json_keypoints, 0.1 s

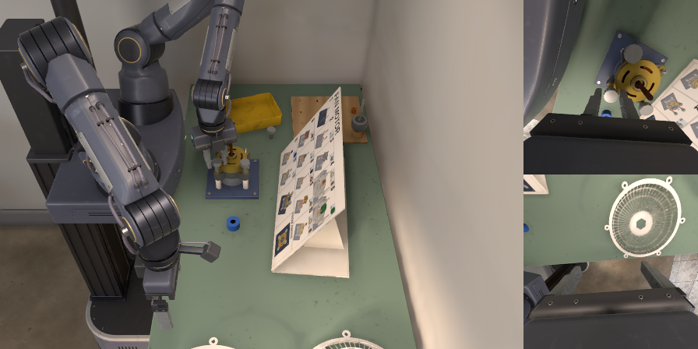R 231 -542 256, 0 0 -100, 0 -100 0, 110. L 276 -59 116, 0 0 -100, 94 35 0, 33. Base. Camera 402 -1026 1086, 0 69 -73, 100 0 0
{"right": {"points": [231.3, -541.7, 376.1, 231.1, -476.6, 256.2, 231.1, -606.6, 256.0]}, "left": {"points": [275.2, -58.7, 236.4, 300.5, -49.3, 116.5, 251.0, -67.7, 116.2]}, "base": [0.0, 0.0, 0.000]}

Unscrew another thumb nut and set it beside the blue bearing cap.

{"right": {"points": [231.0, -541.7, 376.0, 230.8, -476.6, 256.1, 230.8, -606.6, 256.0]}, "left": {"points": [275.2, -58.2, 236.0, 287.0, -55.3, 116.1, 264.2, -60.6, 116.0]}, "base": [0.0, -0.1, 0.000]}
